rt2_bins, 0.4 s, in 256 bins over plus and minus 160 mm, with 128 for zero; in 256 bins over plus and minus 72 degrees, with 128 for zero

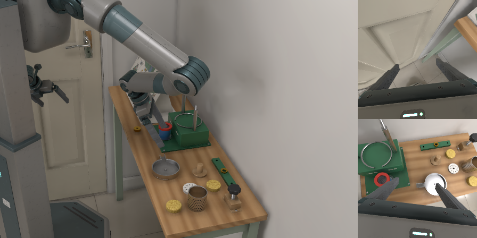R 283 -421 114, 27 -39 -88, -83 -56 -1, 128. L 317 284 -12, 58 6 -81, 47 -84 27, 128. Base. Camera -865 -1281 1059, 71 48 -52, 59 -81 5

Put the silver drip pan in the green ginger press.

0 90 93 104 125 127 104 0 128 128 128 128 128 128 0 128 128 128
